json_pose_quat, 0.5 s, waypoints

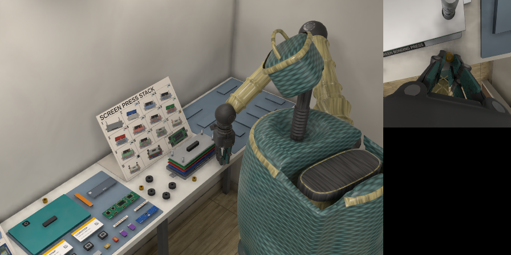R 505 -71 18, 0 -1 -100, -21 -98 1, 17. Base. Camera -717 855 1306, 68 -43 -59, -52 -85 1
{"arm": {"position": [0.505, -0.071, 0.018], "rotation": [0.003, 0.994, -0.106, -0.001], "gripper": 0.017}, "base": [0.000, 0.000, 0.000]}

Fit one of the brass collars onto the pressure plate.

{"arm": {"position": [0.515, -0.069, 0.117], "rotation": [0.003, 0.994, -0.106, 0.000], "gripper": 0.008}}
